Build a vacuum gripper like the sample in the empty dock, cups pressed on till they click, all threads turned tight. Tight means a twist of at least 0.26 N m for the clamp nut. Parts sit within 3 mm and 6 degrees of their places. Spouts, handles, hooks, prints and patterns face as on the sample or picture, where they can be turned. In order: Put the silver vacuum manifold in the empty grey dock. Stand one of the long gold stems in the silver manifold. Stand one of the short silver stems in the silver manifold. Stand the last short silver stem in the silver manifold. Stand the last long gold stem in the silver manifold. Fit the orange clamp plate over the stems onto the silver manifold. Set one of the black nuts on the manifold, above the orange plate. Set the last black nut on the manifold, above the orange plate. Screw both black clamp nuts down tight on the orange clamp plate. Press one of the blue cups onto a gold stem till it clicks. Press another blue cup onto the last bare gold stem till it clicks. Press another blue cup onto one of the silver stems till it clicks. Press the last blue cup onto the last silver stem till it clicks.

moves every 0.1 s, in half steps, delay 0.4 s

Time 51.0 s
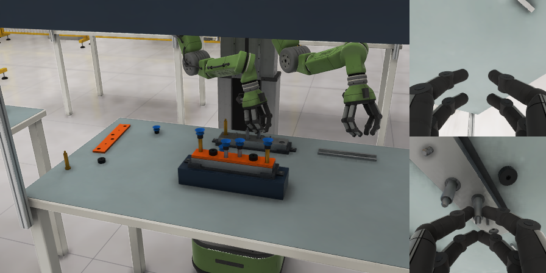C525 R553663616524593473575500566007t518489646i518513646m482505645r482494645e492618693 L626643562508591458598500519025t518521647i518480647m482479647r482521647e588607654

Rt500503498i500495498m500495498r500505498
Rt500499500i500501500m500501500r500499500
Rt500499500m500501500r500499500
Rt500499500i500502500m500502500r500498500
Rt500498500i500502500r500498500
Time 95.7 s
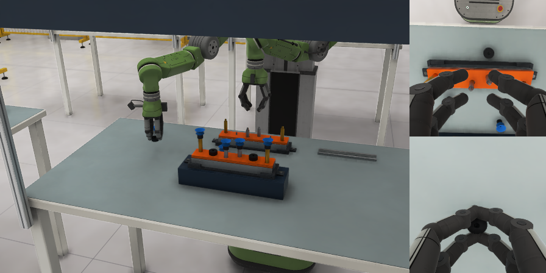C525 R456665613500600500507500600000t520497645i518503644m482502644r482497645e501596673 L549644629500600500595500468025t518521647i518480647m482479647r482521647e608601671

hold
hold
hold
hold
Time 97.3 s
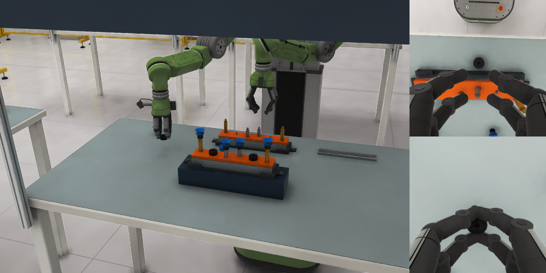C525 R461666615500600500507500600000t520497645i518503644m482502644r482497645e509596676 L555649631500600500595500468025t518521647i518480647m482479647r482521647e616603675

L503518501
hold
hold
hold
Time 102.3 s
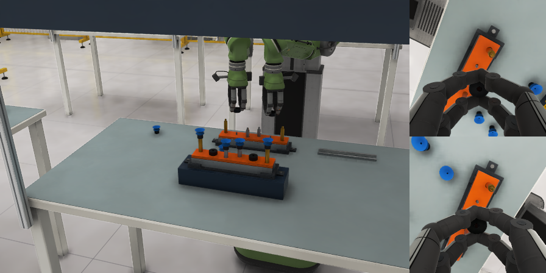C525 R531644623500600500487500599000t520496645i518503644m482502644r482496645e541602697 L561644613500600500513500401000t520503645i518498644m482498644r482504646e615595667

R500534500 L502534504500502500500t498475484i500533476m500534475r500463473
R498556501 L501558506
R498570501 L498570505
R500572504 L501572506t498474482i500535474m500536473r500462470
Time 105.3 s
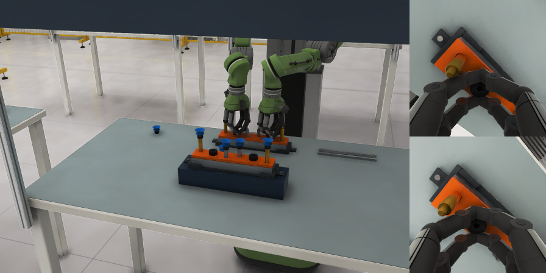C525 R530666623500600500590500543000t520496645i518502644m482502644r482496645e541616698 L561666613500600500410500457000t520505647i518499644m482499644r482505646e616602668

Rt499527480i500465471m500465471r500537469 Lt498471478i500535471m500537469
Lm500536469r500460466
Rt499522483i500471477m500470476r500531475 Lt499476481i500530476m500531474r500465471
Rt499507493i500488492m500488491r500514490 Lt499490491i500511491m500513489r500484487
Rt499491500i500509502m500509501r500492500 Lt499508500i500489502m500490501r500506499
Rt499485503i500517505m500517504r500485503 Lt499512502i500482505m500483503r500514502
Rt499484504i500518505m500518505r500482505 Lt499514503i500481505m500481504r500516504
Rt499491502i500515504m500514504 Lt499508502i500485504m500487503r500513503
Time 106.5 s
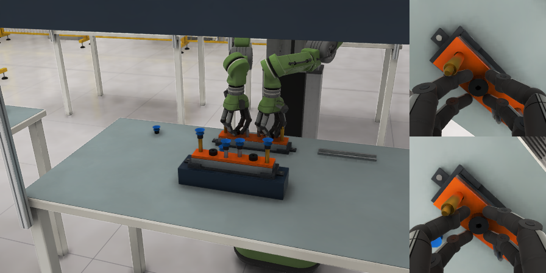C525 R530666623500600500590500543019t519482646i518517647m482517647r482483647e541616698 L561666613500600500410500457019t519518646i518483646m482483646r482517647e616602668

Rt500502500i500497499m500498499r500502499 L501498502
Ri500498500m500498500r500502500 Lt500498500i500502500m500502500r500498500
R501498502
Rt500501500i500499500r500501500
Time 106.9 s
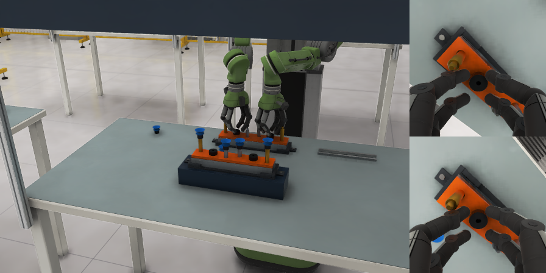C525 R530663623500600500590500543019t519483646i518518647m482517647r482483647e540615698 L561663613500600500410500457018t519517647i518483647m482482646r482518647e616601668

R501498502500490500500t500502500i500497500m500498500r500503500 L501498502500490500500t500498500i500504499m500502500r500496499
R501498502500450500500t500504501i500495500m500495500r500506500 L501498502500450500500t500495500i500506499m500505500r500494499
R501498502500408500500t500504500i500495500m500495500 L501498502500410500500i500506500r500494500
R502500504500390500500t500505500i500495500m500495500r500506500 L501500502500390500500t500495500i500505500m500505500r500495500
R503500503500388500500t500506500i500495500m500494500r500506500 L501498502500386500500t500495500i500505500m500505500r500495500
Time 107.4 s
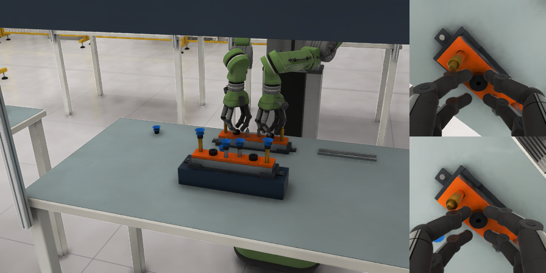C525 R530662623500600500590500544014t519485646i518515647m482515647r482485647e540615698 L561663613500600500410500456014t519515647i518485647m482485646r482515647e616601668

R503498501498388501500i500495500m500494500r500506500 L501498502500386500500t500495500i500505500m500505500r500495500
R501500502498398501500i500497500m500497500r500502500 L501502502500398500500t500496500i500504500m500505500r500496500
R501510502500438500500t500509496i500486494m500486494r500515493 L502510499500440500500t500495498i500507497m500507497r500493497
R501516502500488500500t500521488i500470482m500470482r500530481 L503514501500490500500t500493497i500510496m500509496r500490496
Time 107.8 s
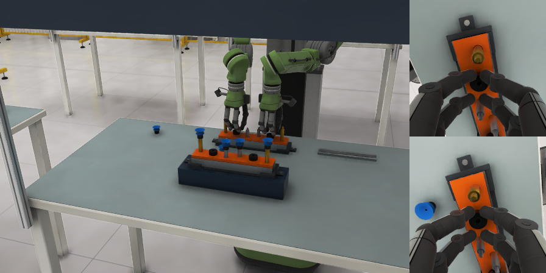C525 R530662623500600500544500590004t519490647i518510647m482510647r482491647e540614698 L561663613500600500455500411002t519509647i518491647m482490647r482509647e616603668

R503512501500548500500t500522487i500468480m500468480r500532479 L503510501500548500500t500495498i500507497m500506497r500493497
R502508504500592500500t500531478i500458465m500457465r500543465 L503508501500592500500t500484491i500524486m500523487r500477487
R501508502500610500500i500458466r500542466 L501508502500610500500t499474483i500539472m500537474r500463473
R501508502500616500500m500458466 L501508502500614500500t499469478i500544464m500542466r500457465
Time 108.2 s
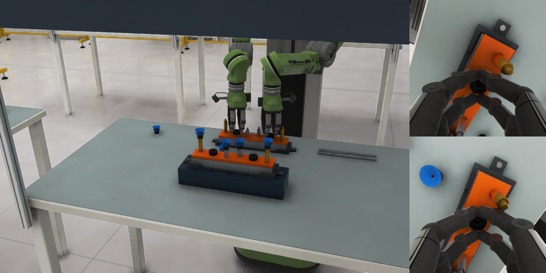C525 R530664623500600500488500599000t519494647i518506647m482506647r482495647e541612699 L561664613500600500511500401000t519506647i518494647m482493647r482506647e615606668

R501508502500616500500 L501506502500616500500t499471479m500541467r500458466e500484500
R501506502501604497500t499529479 L502504504500606500500t499471480
R501498502501564497500 L502494504500564500500i500544465
R501490502500514500500 L500488504502514499500
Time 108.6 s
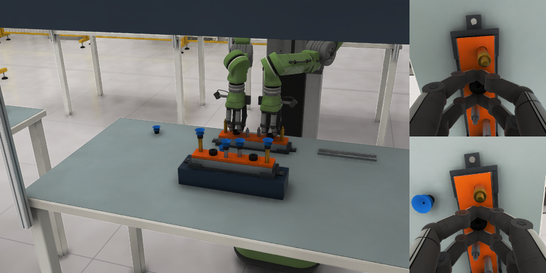C525 R530664623500600499550501587000t519496646i518505646m482505646r482496646e541614698 L561664613500600500450499414000t519503645i518494647m482495646r482504646e615605667

R501488502501456502500 L499488503500456500500
R502492504500412500500 L502492504500410500500t500474483i500541470m500538472r500462471
R502498504500392500500 L503496503500392500500t500472480i500544465m500541467r500459466
R502498504500386500500 L502498504500388500500
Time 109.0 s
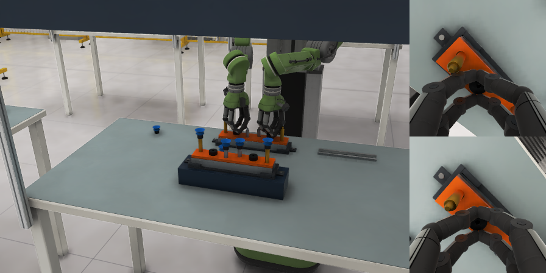C525 R530664623500600500589500545000t518496645i518505646m482505646r482496646e540615698 L561664613500600500411500455000t519503645i518494647m482495646r482504646e616602668

R501498502500388500500 L501500502500388500500
R500500500498398501500 L500502500500396500500
R503510501500438500500t500526482i500462471m500462470r500538470 L500510500500438500500
R501516502500488500500t500520487i500470480m500469479r500530479 L501516502500490500500t500477485i500536474m500534476r500466475
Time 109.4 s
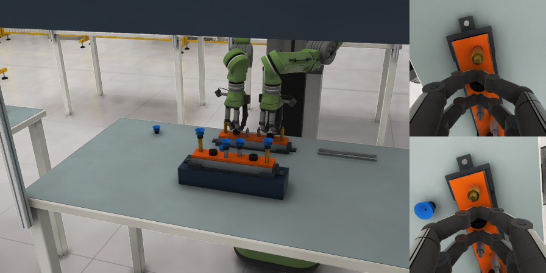C525 R530663623500600500544500590000t518496645i518505646m482505646r482496646e541613698 L561662613500600500455500411000t519503645i518494647m482495646r482504646e616603668

R501510502500548500500t500513492i500479487m500478486r500522486 L501510502500548500500t500484490i500528482m500526484r500474483
R501506502500592500500t500515491i500476485m500475484r500525484 L503506503500592500500t500481488i500532479m500529480r500471480
R501506502500612500500t500526482i500463471m500462470r500537471 L503506501500610500500m500530480r500470480
R501504502500616500500t500529480i500461468m500459467r500538468 L502506499499614498500t499484491i500528484m500525485r500474485e500482500
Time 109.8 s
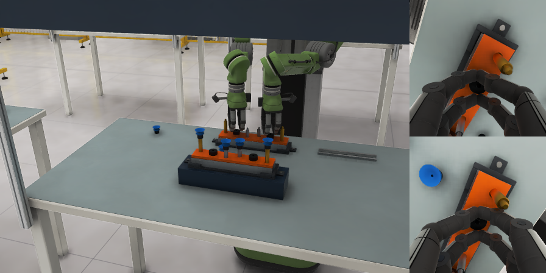C525 R530664623500600500488500599000t518496645i518504645m482505646r482496646e541612699 L561664613500600500511500401000t519503645i518494647m482495646r482504645e615606668

R501504502500616500500 L502506499499616498500t499488494i500522488m500519489r500480489
R501502502500604500500i500460468r500539468 L502502499500606500500t499491496i500517492m500514493r500485493
R501494502500564500500 L501494502500566500500t500494498i500514494m500511495r500489495
R501488502502514499500t500530480m500458467 L500488500500514500500t500496499i500511496m500508497r500492497
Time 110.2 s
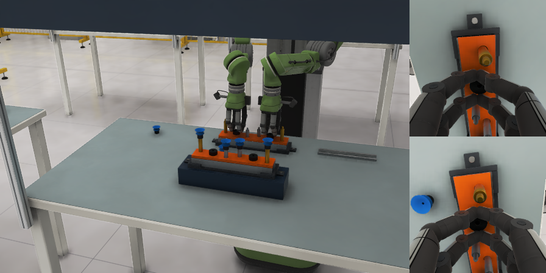C525 R530664623500600499550501587000t518495645i518504645m482505646r482498644e541614698 L561664613500600500450500413000t519503645i518494647m482495646r482504646e615605668

R501488502500454500500t500527483i500462472m500460471r500537473 L499488503500456500500
R502494504500410500500t500523487i500467478m500465477r500532479 L501492502501410502500t500493497i500512495m500510496r500490496
R502496504500392500500t501526484i500464474m500462472r500535474 L502498504500390500500i500513494m500512495r500488495
R502496504500388500500t501529481i500460469m500458468r500539469 L502498504500388500500t500491496i500514493m500513494r500487494
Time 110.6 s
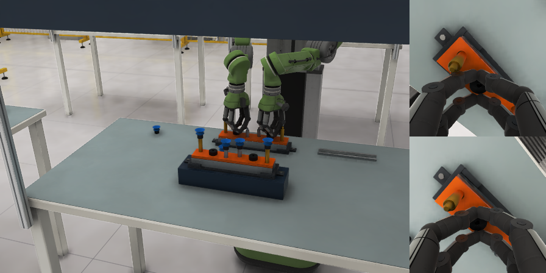C525 R530664623499600500589501545000t518495645i518504645m482506646r482498645e541615698 L561664613500600500410500456000t519505646i518493647m482494646r482505646e616602668

R501498502500386500500t500530480i500459467m500457466r500540467 L501498502500388500500t500490495i500516492m500514493r500486493
R500502500500398500500 L502502499500398500500t500489495i500517491m500516492r500484492
R500510500500438500500 L502510499500438500500t500489494i500518490m500517491r500483491
R501516502500490500500t500523485i500466476m500464475r500533476 L501516502500488500500t499496498i500508496m500507497r500493497
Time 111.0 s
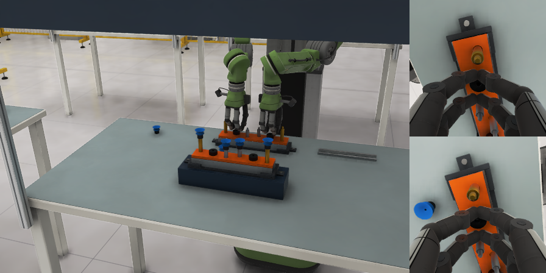C525 R530662623500600500545500590000t518495645i518505646m482506646r482497645e541613699 L561663613500600500455500411000t519505646i518494647m482494647r482505647e615603668

R501510502498548501500t500517490i500474484m500472483r500525484 L502514504500548500500t499498498i500506497m500504498r500496498
R501508502500592500500t500520488i500471481m500469479r500528481 L502506504500592500500t500491495i500515492m500514493r500487493
R501508502500610500500t501529479i500460467m500457465r500539468 L501504502500610500500t500486493i500523487m500521488r500478488
R501508502500614500500 L501504502500616500500t500484492i500524486m500523487r500477487
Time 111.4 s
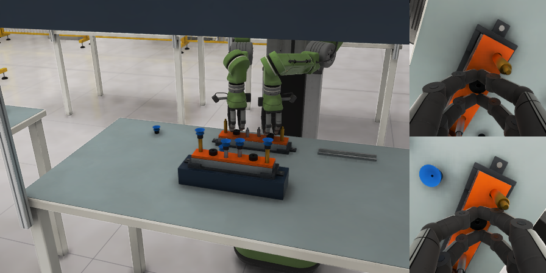C525 R530664623500600500488500599000t518496645i518505646m482506646r482498645e541611699 L561664613500600500511500401000t519505646i518494647m482494646r482504646e615606667

R501508502500616500500 L501504502500616500500i500525486m500523487r500476486
R501504502501606497500t500530480i500459468r500539469 L501502502500604500500t499484492i500526485m500524487r500475486
R501496502501564497500 L502492504500564500500t499485492i500526485m500525486r500474485
R501488502500524500500 L502486504t499484491i500527484m500526485r500473484
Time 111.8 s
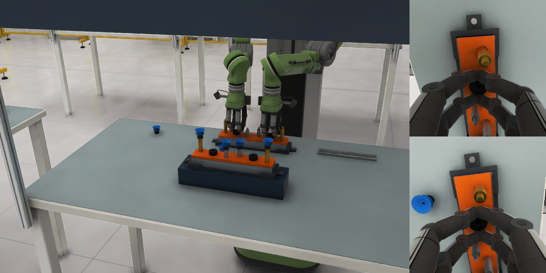C525 R530664623499600499550501587000t518495645i518504645m482507647r482498644e541613699 L561665613500600500450500413000t519504645i518494647m482494646r482505646e615605668

L501488502500506500500i500528483m500527484r500472483
Ri500459467 L502494504t500482490i500530482m500528483r500471482
Lt500481489i500531480m500529482r500470481
Rt500526483i500463472m500460470r500535473 Lt500480488i500533478m500530480r500469479
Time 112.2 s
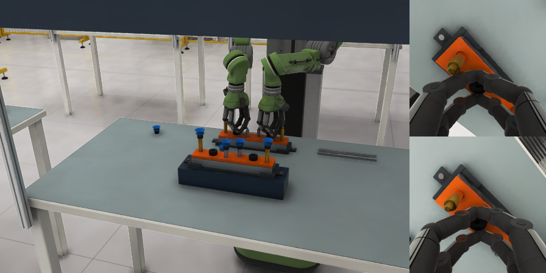C525 R530664623500600500590500544000t519496645i518505646m482507647r482498644e540615698 L561664613500600500410500456000t518502645i518495646m482495646r482505646e616603668

Rt500520488i500470480m500468479r500528481 Li500534477m500531479r500468479
Rt500513492i500479487m500477486r500519488 Lt500479487i500535476m500532479r500467478
Rt500506496i500488494m500486493r500510495 L500500500t500478486i500536475m500533478r500466477
R501500502t500499499i500499499m500497498r500500499 Lt500484491i500528483m500525485r500475485
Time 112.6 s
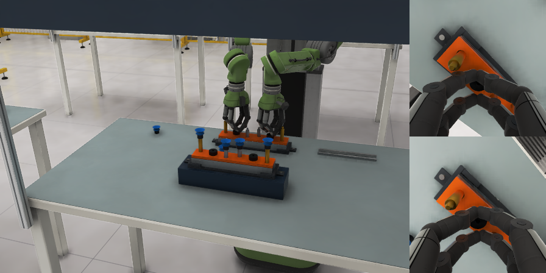C525 R530663623500600500590500544000t519496645i518505646m482507647r482498645e541615698 L561663613500600500410500457000t518503645i518494647m482495646r482504646e616603668

Rr500500499 Lt500491495i500518490m500515492r500484491
Rt500500499i500500499m500497498 Lt500499498i500508496m500505497r500494497
Ri500499499m500497498 Lt500501499i500504497m500502498r500498498
hold
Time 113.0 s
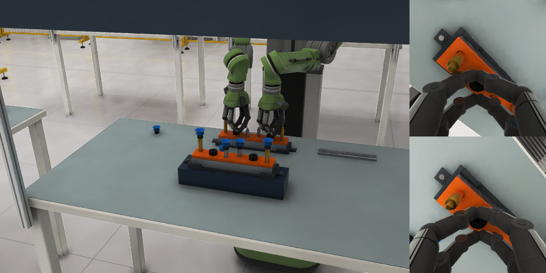C525 R530663623500600500590500544000t518494645i518505646m482507647r482497645e541615698 L561663613500600500410500457000t518503645i518494647m482495646r482504646e616602668

R500500500500472500500t500497501i500502502m500501501r500497502 L501500502500470500500t500499499i500504498
R500500500500426500500e498500496 L501500502500426500500m500503499e497498497
R501498502500396500500t500498501i500501501 L501498502500398500500r500497499
R501498502500388500500t500500501i500499500m500499500r500499500 L501498502500388500500
R502498504500388500500m500498500r500501500 L501498502500386500500m500503499
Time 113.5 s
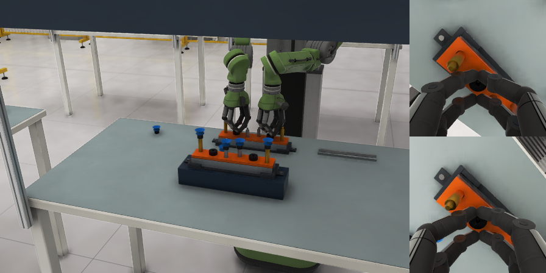C525 R530663623500600500590500544000t518492645i518506645m482508646r482495645e541615698 L561663613500600500410500457000t519506645i518493646m482493645r482506646e616602668

R502498504500388500500t500502500i500498500m500497500r500502500 L501498502500388500500
R501504502498416501500t500503500 L501504502500416500500
R501514502498462501500t500504500i500498500r500502500 L501514502500462500500
R501514502500520500500m500498499 L500514500500520500500
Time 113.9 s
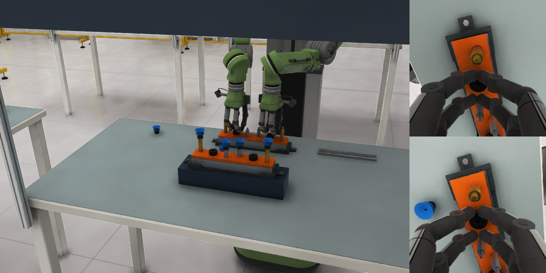C525 R530663623500600500544500590002t518490646i518508647m482509647r482492647e540614698 L561663613500600500455500411000t519506645i518493647m482493646r482506646e616604668

R501508502500574500500t500507496i500487494m500487494r500512494 L503508501500574500500
R501504502500604500500t500518489i500471482m500470481r500528483 L503506501500604500500t500487493i500522487m500521488r500479488
R500504500500614500500t500528480i500459467m500457467r500540469 L501506502500614500500t500476485i500537473m500535475r500464474
R500502500500616500500t500530480i500458466m500456465r500542467 L501506502500616500500t500472481i500542466m500540468r500459467
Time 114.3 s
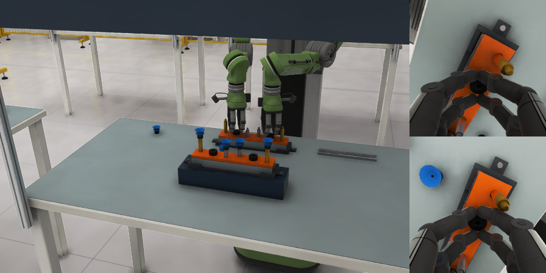C525 R530664623500600499487501599000t518492647i518507647m482507647r482493647e541613699 L561664613500600500512500401000t519506645i518493647m482493646r482506646e615606668

R501502502500616500500 L501504502500616500500t499473482i500542466
R500496500500588500500i500461468 L501498502500586500500t499506504i500501501m500496503r500503503
R498486501 L502488504500540500500t499504504i500502501m500499503r500502503
R498484501500482500500i500460467r500538469 L501486502500484500500t500502503r500501502
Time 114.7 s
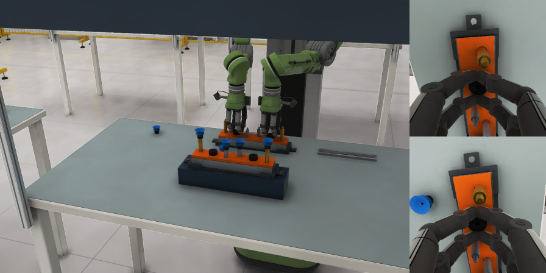C525 R530665623500600499550501587000t519495645i518502645m482506646r482496645e541615699 L561665613500600500450500414000t519503643i518494646m482495644r482505645e615605668

R501490502500430500500 L501490502500430500500t500492496i500517492m500513494r500486493
R502496504500398500500 L501496502500398500500t500479488i500533479m500530481r500468480
R503498503500388500500 L502498504500388500500t500470479i500545464m500542467r500456465
R501500502500388500500 L501498502500388500500i500544464m500541467r500457465
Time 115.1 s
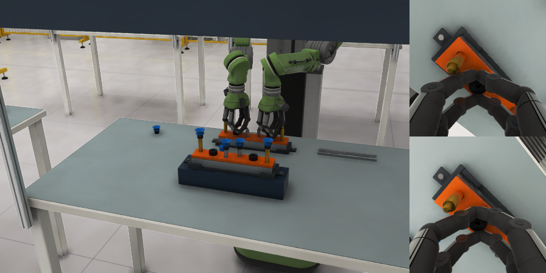C525 R530664623500600500590501545000t519495645i518503645m482506647r482498644e541616698 L561664613500600500410500456000t519506646i518492647m482494646r482506647e616603668

R501500502501388502500 L501500502500388500500
R501504502500416500500 L501506502500416500500m500541467
R503514501500460500500t500525484i500463471m500459469r500534474 L501514502500460500500t500475483i500540469m500537471r500462470
R501514502498520501500t500519488i500470479m500467477r500527481 L501514502500518500500t500481488i500532478m500530480r500469479
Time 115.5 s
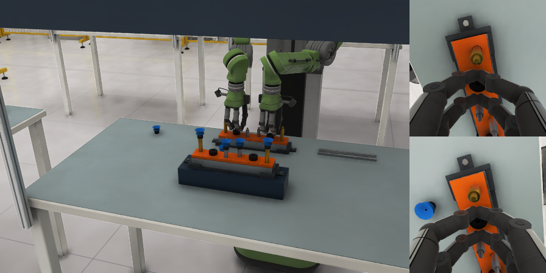C525 R530663623500600500544500590000t519495645i518503646m482506647r482498644e541614699 L561663613500600500455500411000t519504645i518495647m482495646r482505646e615605668

R501510502500574500500t500512493i500479487m500476485r500518489 L503510501500574500500t500488492i500524485m500521487r500478486
R501510502500604500500t499505496i500489493m500486492r500509494 L503508501500606500500t500495496i500514492m500511493r500488492
R501508502500614500500t499499500i500500499m500497498r500499500 L502506499502614499500t499483489i500530480m500527481r500471480
R500508500502616499500t500499499r500499500 L502506499502616499500t499473481i500542465m500540467r500459466
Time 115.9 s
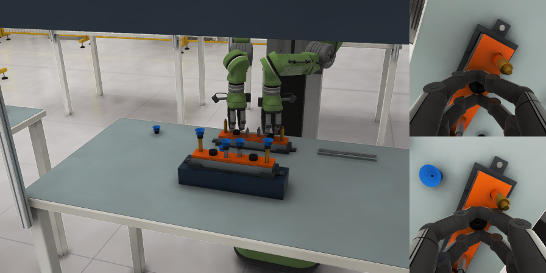C525 R530664623500600500487500599000t519495645i518504646m482506647r482498644e541612699 L561664613500600500512500401000t519503645i518494647m482495646r482504646e615607668

R501508502501616497500 L500506500500616500500m500540468
R501502502500586500500m500497498 L501498502500586500500t500473482i500543466m500539469r500459467
R501492502500542500500i500500501 L501488502500542500500
R501488502500484500500 L499486503500484500500
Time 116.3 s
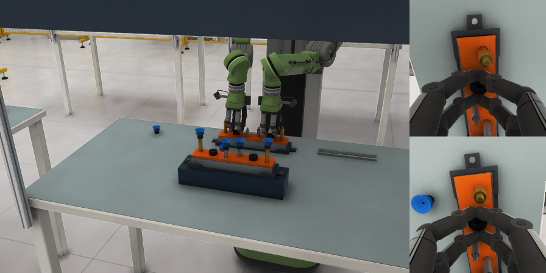C525 R530664623499600499549501587000t518492645i518503645m482507646r482496644e541614698 L561665613500600500450500413000t519504644i518494646m482495645r482505645e615605667

R501490502500430500500i500499500 L499490503500428500500t500476485i500540470m500537474r500462472
R502496504500398500500t500513493i500481489m500480488r500518489 L502496504500398500500t500474484i500542468m500539472r500460470
R502498504500388500500t500524485i500467475m500466475r500532476 L503498503498388501500t499473482i500544465m500541469r500458467
R502498504500386500500t500525484i500467473m500465472r500534473 L503500501498388501500
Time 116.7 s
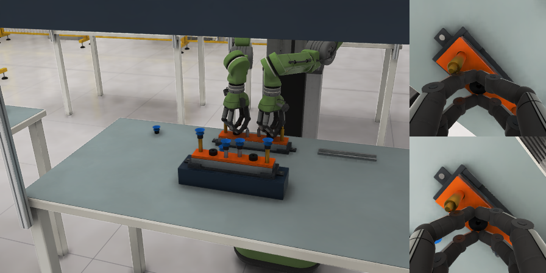C525 R530664623500600500590500544000t519490645i518504645m482507646r482494645e540616698 L561664613500600500410500456000t519503643i518494646m482495644r482504645e615604667

R503498501500388500500t500517490i500475482m500473482r500525483 L501500502500388500500
R502504499500416500500t500510495i500484491m500482490r500516491 L500504500500416500500t500473482
R500514500498462501500t499503498i500494497m500492496r500506497 L501514502500460500500t500476484i500540469m500537472r500462471
R501514502498520501500t499496501i500503501m500502501r500497501 L501516502500520500500t500482489i500533478m500529480r500469479
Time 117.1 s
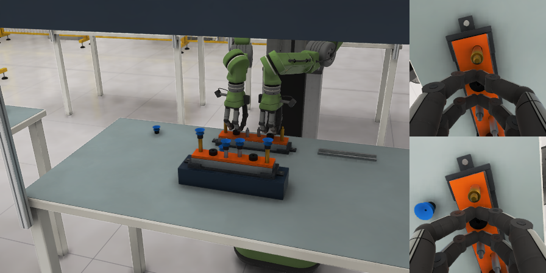C525 R530663623500600500544500590000t519492643i518502644m482505644r482495643e540614698 L561663613500600500455500411000t519503644i518494646m482496645r482505646e615606668

R501508502500574500500i500503501r500497501 L501510502500574500500t500489493i500524486m500521488r500478487
R501504502500604500500 L503506503502604499500t500486492i500528483m500524485r500474484
R501502502500614500500t500502499i500499499m500496498r500502499 L503506501502614499500t500475483i500541468m500538470r500461469
R500502500500614500500t500504499i500497499 L503506501500616500500t500473481i500543465m500540468r500458466
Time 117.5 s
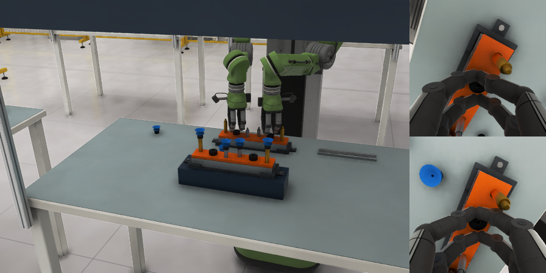C525 R530664623500600500487500599000t519492643i518503644m482506644r482495643e541612699 L561664613500600500512500401000t518503644i518494646m482495645r482504645e615608668

R500502500500614500500 L503506501500616500500
R501496502500586500500m500496499 L501500502500586500500t500476485i500540470m500537473r500462472
R501488502500542500500t500500501i500501501m500499500r500499501 L501490502500542500500t500480488i500536475m500532478r500466477
R500486500500512500500i500501501 L501488502t500480489i500536476m500532479r500466478
